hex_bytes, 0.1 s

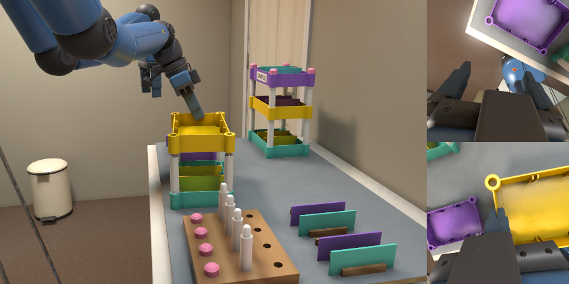R -41 209 942, 42 91 4, 8 1 -100, 2. L -197 177 1138, 0 100 0, 46 0 -89, 94. Base. Camera 394, 0 29 96, 100 0 0

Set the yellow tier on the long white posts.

7F2803817800800800FFF800800800800800800000800800800
